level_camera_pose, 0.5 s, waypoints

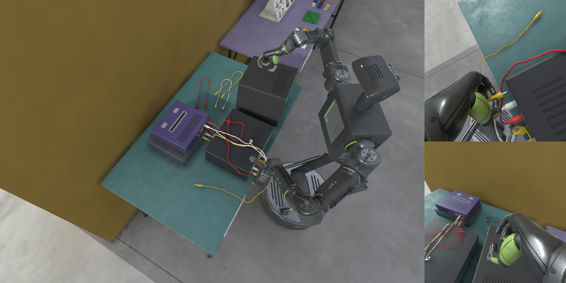R 280 978 1021, -21 91 -37, -86 1 50, 11, tips 17 29 106, 17 66 108, 6 44 74, -10 40 66, -21 39 59. L 245 1314 562, 6 82 57, 42 -54 73, 0, tips 18 -35 106, 19 -56 108, 7 -45 63, -10 -43 56, -22 -42 51. Base. Camera 1391, 0 86 51, 100 0 0
R570744505479591463414501550011t500500500i500500500m500500500r500500500l500500500 L561829391506582557542446573000t500500500i500500500m500500500r500500500l500500500 B500500500

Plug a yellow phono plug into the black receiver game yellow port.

R570744505479591463414501550012l501500500 Lt501484492i504517487l501501501
